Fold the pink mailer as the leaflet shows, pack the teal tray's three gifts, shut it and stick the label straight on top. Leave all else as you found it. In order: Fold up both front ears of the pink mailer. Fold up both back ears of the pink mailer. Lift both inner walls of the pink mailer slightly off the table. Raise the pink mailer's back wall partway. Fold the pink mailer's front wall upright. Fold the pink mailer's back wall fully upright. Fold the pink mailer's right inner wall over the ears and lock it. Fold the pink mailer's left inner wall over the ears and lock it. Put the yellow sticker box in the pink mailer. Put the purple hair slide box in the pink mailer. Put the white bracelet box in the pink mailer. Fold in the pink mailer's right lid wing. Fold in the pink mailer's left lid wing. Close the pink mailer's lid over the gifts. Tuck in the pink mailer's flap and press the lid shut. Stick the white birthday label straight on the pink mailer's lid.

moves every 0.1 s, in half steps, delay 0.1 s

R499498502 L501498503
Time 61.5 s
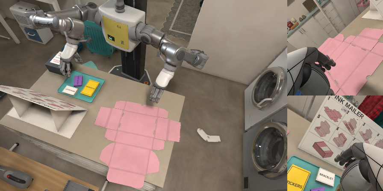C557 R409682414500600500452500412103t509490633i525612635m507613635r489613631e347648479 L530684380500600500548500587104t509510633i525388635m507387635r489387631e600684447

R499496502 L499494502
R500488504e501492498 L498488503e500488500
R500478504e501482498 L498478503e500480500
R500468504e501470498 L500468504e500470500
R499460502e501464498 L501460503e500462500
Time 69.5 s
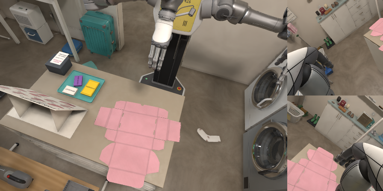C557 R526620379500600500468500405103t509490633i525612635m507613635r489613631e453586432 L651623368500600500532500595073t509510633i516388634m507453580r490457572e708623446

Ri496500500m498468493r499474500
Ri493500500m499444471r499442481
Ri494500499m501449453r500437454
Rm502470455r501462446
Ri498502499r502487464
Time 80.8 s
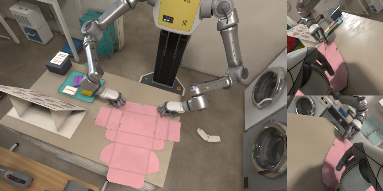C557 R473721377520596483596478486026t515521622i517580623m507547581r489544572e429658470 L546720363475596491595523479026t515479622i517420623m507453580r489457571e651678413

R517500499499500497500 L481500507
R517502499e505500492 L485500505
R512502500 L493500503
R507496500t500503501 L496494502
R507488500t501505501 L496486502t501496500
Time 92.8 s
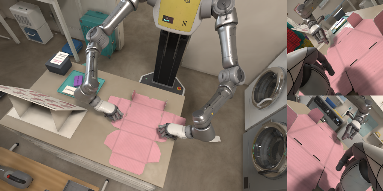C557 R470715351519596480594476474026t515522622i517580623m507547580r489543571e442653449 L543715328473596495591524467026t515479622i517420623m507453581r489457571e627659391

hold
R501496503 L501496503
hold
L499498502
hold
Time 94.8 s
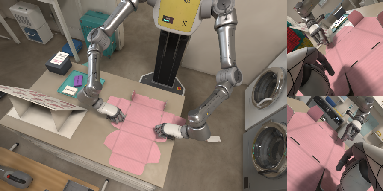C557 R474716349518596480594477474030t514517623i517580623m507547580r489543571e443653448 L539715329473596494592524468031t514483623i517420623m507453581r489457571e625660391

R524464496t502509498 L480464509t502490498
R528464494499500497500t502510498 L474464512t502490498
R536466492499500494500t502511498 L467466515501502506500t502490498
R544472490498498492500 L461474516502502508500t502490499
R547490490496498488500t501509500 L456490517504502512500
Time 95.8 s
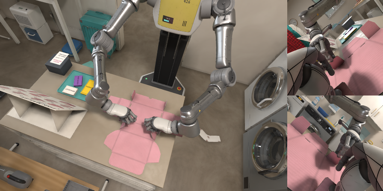C557 R493711343535590476589460478021t516527622i517580623m507547580r489543571e451656443 L520710335457591500586540467021t516474622i517420623m507453581r489457571e614663392

R521532497494498484500t499496501 L482534510504502517500t499504501
R514528500496498488500t499496501 L488528507503502514500t499504500
R508516503498498492500t499496500 L496516507502502508500t499504500
R505504503 L498504506
R502498504t500497500 Lt500502500
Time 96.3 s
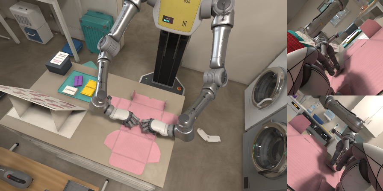C557 R497716342545586474584450481025t515522622i517580623m507547580r489543571e459659440 L516716336449586504580550467026t515478622i517420623m507453581r489457571e608665394

Lt500502500
hold
hold
R495482504500502504500t500497501 L507482500499498497500
R488466507502502508500 L513466499497498493500
R481456511502502511500 L521456497495498490500e531478484
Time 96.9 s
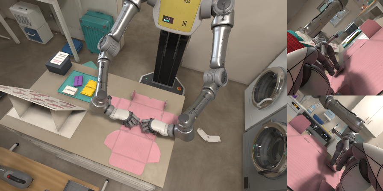C557 R496716342543586474585451480026t515521622i517580623m507547580r489543571e458659440 L517715336450586504581549468027t515479622i517420623m507453581r489457571e609665394

R471456515504502512500 L529456495496498488500t500501501e532474483
R452468519504502512500t500501500 L548466488497498486500t500500501
R437480524503502514500 L566482483497498486500t500499500
R428484542506502520500t500502499 L580490482494498480500
R426482560508504524500e432470547 L590494489492498476500
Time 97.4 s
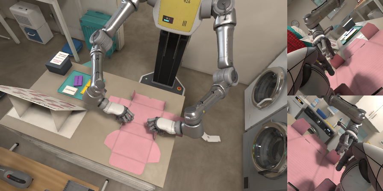C557 R484707347531592476590464477027t515520623i517580623m507547580r489543571e443654449 L529707332461592499587536468027t515480623i517420623m507453581r489457571e624660391

R429494573507502519500e435478558 L596504509494498480500
R435510579504500509500e447496564 L599514530498498489500
R440526583502500504500e457510567 L599524542
R443534582e463512569 L598526544
R444536583 L597528545
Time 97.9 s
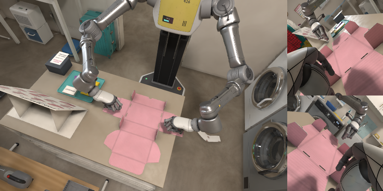C557 R466709366519596480594476474026t515521622i517580623m507547580r489543571e427652468 L555711337473596494592524468027t515479622i517420623m507453581r489457571e648662398

R449532579 L591524544e574504540
R468518553 L557514529
R489506521
hold
L498500499
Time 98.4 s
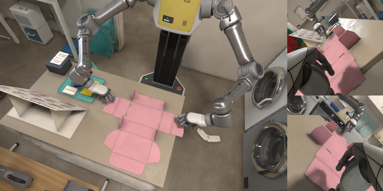C557 R457715380519596480593476474026t515521622i517580623m507547580r489543571e423653478 L570715344473596494592524468027t515479622i517420623m507453581r489457571e659662404

hold
hold
R501496506 L502496504
R501496506 L502496504
hold
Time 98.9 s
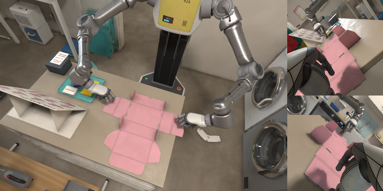C557 R457715380519596480594476474026t515521622i517580623m507547580r489543571e422653478 L570715344473596495592524468027t515479622i517420623m507453581r489457571e659662404

hold
hold
R503516499 L495516504
R506530499 L491530504498500499500
R507530500 L491530504
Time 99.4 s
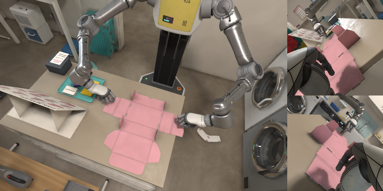C557 R457717380519596480594476474026t515521622i517580623m507547580r489543571e423654478 L570717344473596495592524468027t515479622i517420623m507453581r489457571e658663404

R506518499 L493518503
R513506499 L490508505
R518500497 L486500507
R515500498t500500501 L488498507
R508498498 L493496503
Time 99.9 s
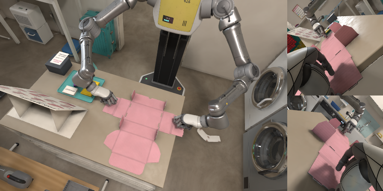C557 R460721379519596480594476474027t515520622i517580623m507547580r489543571e425657476 L567721345473596494592523468028t515481622i517420623m507453581r489457571e656665404

R504492500 L496490502t500498500
R503484499 L499482502
R503476499t501504500 L499476502t501496500
R506472502 L498472503t501495499
R508470503 L494470506
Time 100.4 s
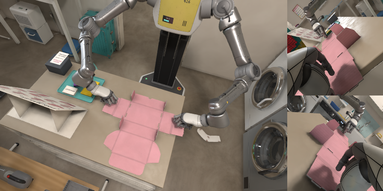C557 R461717378519596480594476474029t514518623i517580623m507547580r489543571e424655477 L566717345474596494592523468029t514482623i517420623m507453581r489457571e657664404

R510470499t501505499 L490468505t501494499
R514468497t501506499e495482492 L485466505
R519466496500500500500t501507499 L481466507
R525466495 L476468511t501493499
R530468493t501508499 L471470512t501492499
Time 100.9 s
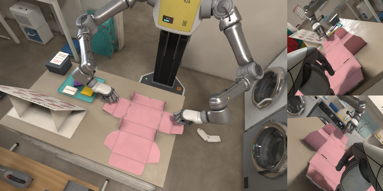C557 R464708377518596480594477474029t514518623i517580623m507547580r489543571e422651476 L563708346474596494592523468029t514482622i517420623m507453581r489457571e657661402

R534474491t502509499 L468474513
R533478493t501506499 L468476513t501493499
R519484496t500498500 L480484509t500502500
Rt499496500 Lt499504501
hold
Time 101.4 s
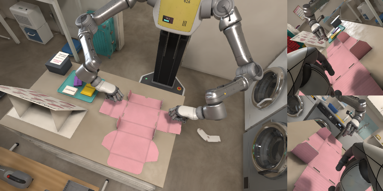C557 R470704375519596480594476474023t515524622i517580623m507547580r489543571e422649474 L556704348474596494592523468023t515475621i517420623m507453581r489457571e655660400

hold
Lt500501500
Lt500501500
L502500501
R500500500 L500500500
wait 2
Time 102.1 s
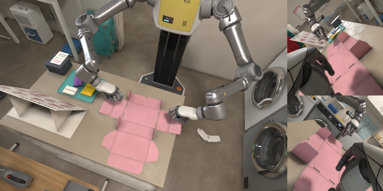C557 R470704375519596480594476474025t515522622i517580623m507547580r489543571e423650474 L556704348473596494592524468026t515479622i517420623m507453581r489457571e655661400

hold
R479508510 L524508496
R458518518 L547520490499502502500
R448524522 L556524486
R456514517 L549516486e514494504
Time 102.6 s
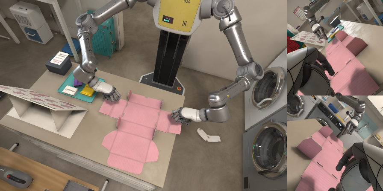C557 R463708378519596480594476474025t515522622i517580623m507547580r489543571e422651477 L564707346472596494591524467026t515479622i517420623m507453581r489457571e658661402

R490480505 L520490494
R528440494e493472488 L490460505
R549420486e494464480 L476444511
R548424488 L476444511
R530450493 L484466506
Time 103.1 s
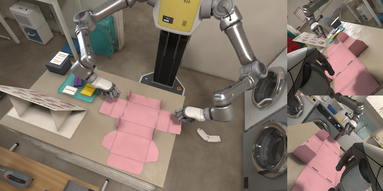C557 R468695376519596480594477474025t515522622i517580623m507547580r489543571e420645475 L563699346473596494591524467026t515479622i517420623m507453581r489457571e659657400

R513480499 L493486503
R502498501
hold
Rt500499501
Rt499494505i500509502m499501505r500500501
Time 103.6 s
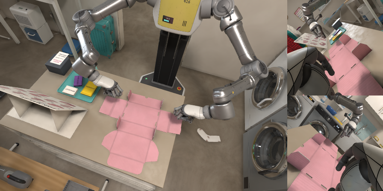C557 R469693376519596480594476474026t515522622i517580623m507547580r489543571e420644475 L562697346473596494591524467026t515479622i517420623m507453581r489457571e659656400

Rt496478510i501530502m498515525r499501513
Rt493461506i503541497m498551540r497525542
Rt493451491i506550486m500584527r496574545
Rt495461484i507533487m501574508r498590524
Ri505518490m502542493r501567498
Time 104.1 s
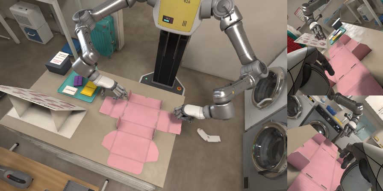C557 R469693376519596480594476474103t507472625i522637615m505624620r485608622e420644475 L562698346473596494591524467026t515479622i517420623m507453581r489457571e659656400

Rm501518492r504528490
Rt500496496i501502499r502514492
hold
R506498502500506500500t500507506i500497503m500497503r500500502 L496498500498498499500t500497500i500503500
R524500499504520500500t501510509i500493506m500493507r500492507 L481496493494498498500t501495500i501505500
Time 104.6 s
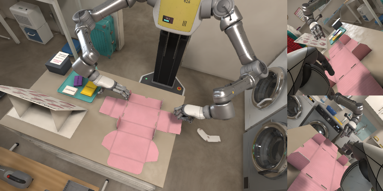C557 R470693375519596480593476472103t506462617i525642612m506641613r488642610e420644475 L562698346473596494591524467026t515478622i517420623m507453581r489457571e659656400

R540502497508532503500i500491509m500490510r500489510 L469492485490498496500
R545500496508536503500t501508505i500490510m500489510r500489509 L466492483489498495500t501495500i501505500
R545500496508536503500t501509503i500489509m500489509r500489509 L465492480489498495500t501496500i500505500
R547500497509536501500t501511504i500488508m500489508r500489508 L464494482489498495500t501496500
R547500497507536500500t501508503i500489507m500489507r500489507 L466492483488498497500t500497499i500503499m500500499
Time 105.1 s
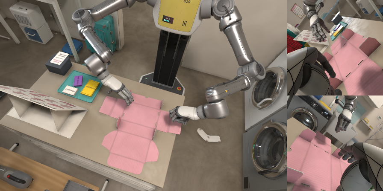C557 R479694374512598483582481446103t507476626i524628625m506627627r488626624e419643476 L554696341476596486593518467015t516472622i518428624m507453580r489457571e653656397

R547500497506536502500t500504502i500489507m500489507r500489506 L466492483488498497500t500499500i500501500m500501500
R547500497508536503500t500501500i500489507m500489505r500489504 L466494483488496497500t500499500i500502500m500501500
R549502498509536501500t500503501i500489505m500489503r500489502 L465492480489496495500t500495499i501505498m500500498r500499498
R547502497509536501500t501506504i500489503m500489501r500490501 L466494483489498495500t500499500i500500501m500499500r500499500
R545500496508536503500t501507504i500490501m500489500r500490500 L464492482488498497500i500499500r500500501
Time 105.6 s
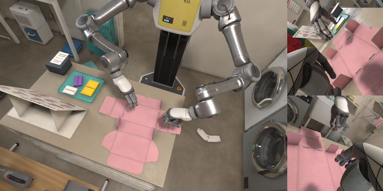C557 R491694373506599489560487421103t508484630i524611635m506609635r489608631e423650472 L545695335480595476594511468009t517468622i518432622m507453579r489456570e645655393

R545500496508536503500t501508503i500490500m500489500r500495500 L466494483488498497500
R545500496508536503500t501510502i500492500m500495500r500495500 L466492483488498497500i500499500m500500501
R546502494509536501500t502511501i500497500m500496500r500496500 L466494483489498495500
R546502494509536501500t501509500i500497500 L464496482489498495500
R548514495508534503500t499498500i501500500m500501500r500501500 L466500483489498495500
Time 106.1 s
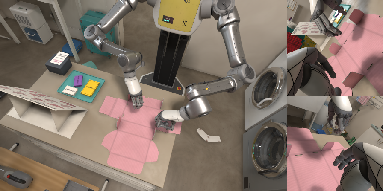C557 R504695371502600496528496404081t510500634i524598636m506597635r489598631e437662462 L535694329485593466595504468012t517469622i518429624m507453580r489457572e634654389

R553540496505528503500t499503501i500497500m501500500e558536466 L469508485488498497500
R553566496503520502500t500502500i500502500m500502500 L476518489491498499500
R547584497502510501500t500501499 L486530496496498500500
R537578498t500498499 L496530500
R521546501t500501499 L501518503
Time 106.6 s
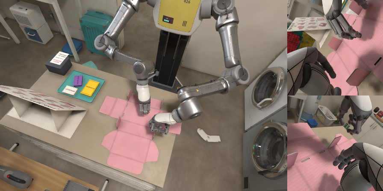C557 R516711370500600500513500401083t510500634i525599636m506599635r489600631e451673458 L529700326487591460595500470012t517469622i518429624m507453580r489457572e628656389

hold
Rt500499500i500501500
Rt500506501i500496500m500498500
Rt500501500i500500499m500501500 L499498502
R499498502m500501500
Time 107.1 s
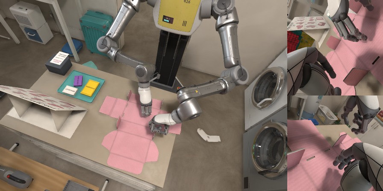C557 R517713370500600500513500401077t511504635i525597636m506598635r489600631e451674458 L530700326487591460595500470012t517469622i518429624m507453580r489457572e628656389

R483498504500496500500i500502500 L490498505498496499500
R466498505500492500500 L477498509498492499500
R468498506 L477496509
hold
hold
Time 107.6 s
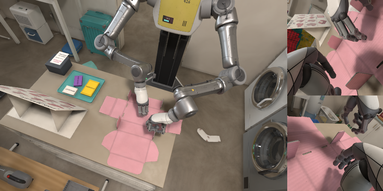C557 R511713370500600500516500401080t511502634i525599636m506599635r489600631e447673461 L526700327489591459596499473012t517469622i518429624m507453580r489457572e626657389

hold
R502498501
L502498504502498501500t500502500i500499500
R499506502500498500500 L526500522510500504500t499505500i499496500
R499516502 L557500544518504509500t499509500i499492500
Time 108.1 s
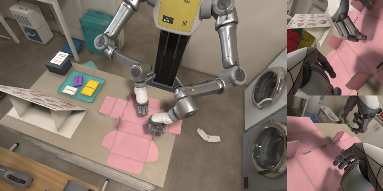C557 R512714370500600500517500401080t511502634i525599636m506599635r489600631e447673461 L528700328488592462596501474014t516470622i518428624m507453580r489457572e628658390

R501522503 L580500556524506511500t499508500i499492500
R503520502 L585498559527506513500
R502518501 L583500560530506512500
R499516502 L582504557529506511500t500501500
R498516503 L581520547524504511500
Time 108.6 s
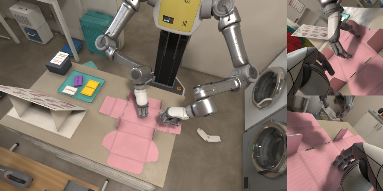C557 R512719370500600499517499402080t511502634i525599636m506599635r489600631e449675462 L548701343477596484594518471026t515478622i517420624m507453580r489457572e650660397

R498518503 L581540533519504507500
R498520503 L573560511512502503500
Rt500501500 L564570493506502502500e516514520
L537564490e501514510
Ri501501500m501501501 L508548498
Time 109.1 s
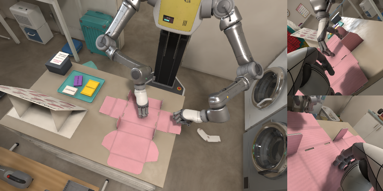C557 R512719370500600499517499402080t511502634i524598636m506598635r489600631e449675462 L566715346472596493593525471026t515479622i517420624m507453580r489457572e658664405

L493532503
L491520504
L488510504
Rt500502501i500502500m500502502 L483502504
L485498505
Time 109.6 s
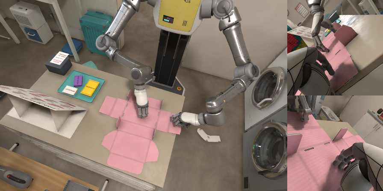C557 R512719370500600499517499401080t511502634i525598636m507598635r489600631e449675462 L563721347473596493593524471026t515479622i517420624m507453580r489457572e656667405

Rt500503501 L491498504
Ri500500499 L496492502
Ri500499500m500501501 L496482502
Rt500507500i500497500m500499500 L496476502
Rt500511500i500495501m500498500 L494474501
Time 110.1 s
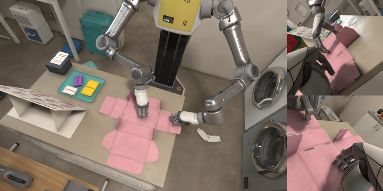C557 R512719370500600499517499401080t511502634i525599635m506598635r489600631e449675462 L562718348473596493593524471028t515480622i517420624m507453580r489457572e656666405

Rt500510500 L494474501t501498501
Rt500509501m500499501 L491470504
Rt500506501i500498500 L485468505t501497500
Rt500505501 L481466504
Rt500504500i500499500m500500501 L477468507
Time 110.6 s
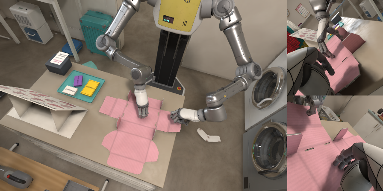C557 R512719370500600499517499401080t511502634i525598635m506598635r489600631e449675462 L560710348473596493593524471027t515480622i517420624m507453580r489457572e657663403

R497520505t500505500m500500501 L474470507
Rt500505500i500499500 L467472510
L465474511
Rt500504500 L474484507
hold
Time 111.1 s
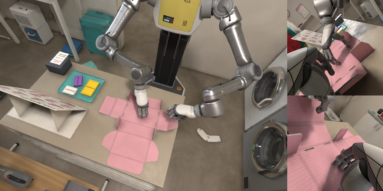C557 R512719370500600499517499402080t511502634i525598635m506598635r489600631e449675462 L553704350473596493593524471027t515479622i517420624m507453580r489457572e655662401

Rt500503500 L497498501
Ri500500501
Rm500501501
hold
L497500501
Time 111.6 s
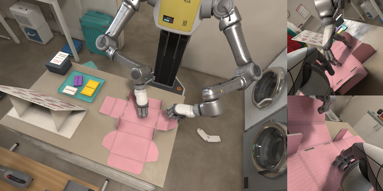C557 R512719370500600499517499402080t511502633i525599636m506599635r489600631e449675462 L553704350473596493593524471026t515479622i517420624m507453580r489457572e654662401

Ri500500499 L496502500
hold
Rt500502501
hold
hold
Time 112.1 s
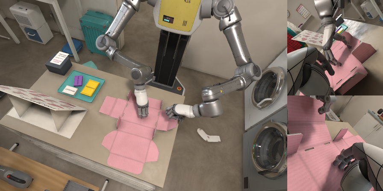C557 R512719370500600499517499402080t511502634i525598635m506598634r489600631e449675462 L552704350473596493593524471026t515479622i517420624m507453580r489457572e654662401

L504498498502500504500t500499500i500503500
L509500496504500509500t500501500i500505500
Rt500502500 L512500496503502514500i500505500
L512500496503502514500i501506500
L510500495503502514500i501508500
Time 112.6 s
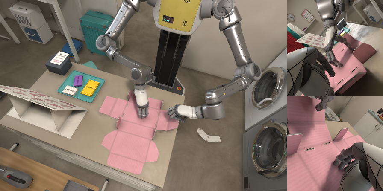C557 R512719370500600499517499401080t511502634i525598635m506598634r489600631e449675462 L555704349464593496590533471025t515480622i517425624m507453580r489457572e655664403

L509502496504502512500i501506500
L509502496504502512500i501507500
L508502498504502509500i500505500
L507504500i500505500
L504502498i500505500
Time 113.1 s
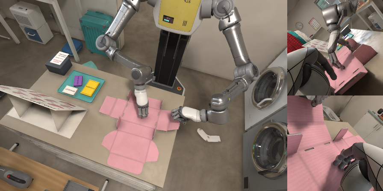C557 R512719370500600499517499402080t511501634i525598635m506598634r489600631e449675462 L557705348456590499586542471020t515480622i518435624m507453580r489457572e656666405

Li501505500
Li501506500
Li501506500
L499500502i500506500
L499506502499500497500t500496499i500502498r500500499
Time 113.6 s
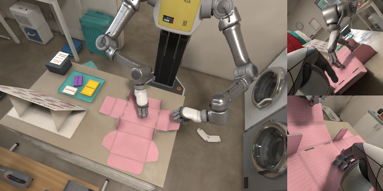C557 R512719370500600499517499402080t511502634i525599635m506598634r489600631e449675462 L557705348456590499586542471016t515480622i520443624m507453580r489457572e655666405

L499512502498500496500t501490498i501506495m500500497r500500497
L496514502499498494500t501483497i502511492e498494496
L493512503498498492500t501481496i503514491m500500496r500500497
L489510502496498488500t500487497i502509495m500500497r500500497
L488510504496498488500t501483496i502513494m500500497r500500497
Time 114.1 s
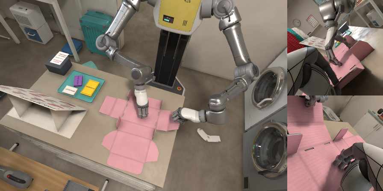C557 R512719370500600499517499401080t511502634i525599635m506598634r489600631e449675462 L557708348462592497589536471000t517468620i521452618m507453576r489456568e655665404

Lt501484496m500500497r500500497
L494500501499500497500t501483496i503513493m500500497r500500497
L497500501t501482494i503513491m500500497r500499497
Lt501482494m500500497r500499497
L496502502499500497500t502479492i504515488m500500497
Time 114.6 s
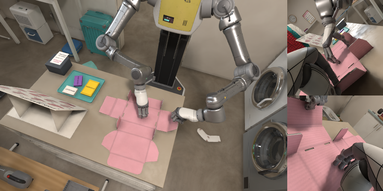C557 R512719370500600499517499401080t511502634i525599635m506598634r489600631e449675462 L556709348465593496590533472000t517468622i521453620m507453572r489456563e655665403

L488500504496498491500t502477491i504517486m500499497r500499498
L481500507495498485500t502476491
L484500506t502476491r500499499
Lt501482494i503514489
L502500501t500494499i501505497
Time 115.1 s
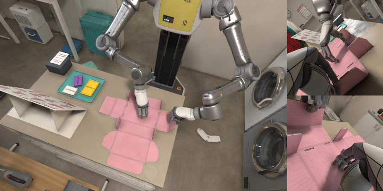C557 R512719370500600499517499402080t511501634i525599635m506598634r489600631e449675462 L554709349471596494592526472000t517467621i521453620m507452568r489454561e654663402

L509498501t500501500i500501500r500501500
L513500499i500499500
R497518505 L514504500i500500499
R497508505 L514506500i500499500
R497496505 L514502500t500500499i500499501
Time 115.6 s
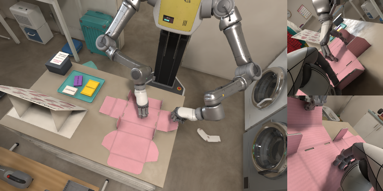C557 R512719370500600499517499402080t511502634i525599635m506599635r489600631e449675462 L557710349471596494592526472002t516470622i521452620m507452568r489455561e656663403

R497472505e488480490 L517492499t499503499i499496501
R498450503t500499500e485470483 L517482499t499508500i498486503m500501505r500501505
R500456504500498500500t500499500e491478485 L513484501t498513501i496475502m500501504r500501506
Lt498513505i497476502m500501508r500501506
Lt498510507i498482501r500500506
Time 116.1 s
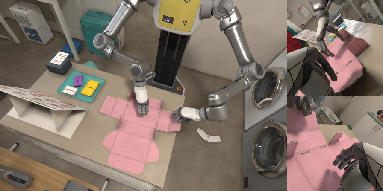C557 R512711370500600499518499402080t511503634i525599635m506599635r489600631e446671460 L561708348471596494592526472022t515480622i518432623m507453572r489456566e658662403

Lt499506505i499492500m500500506
Lt499502502
Lt500499499m500500503r500500501
Lt501497498
L500498504t501497497
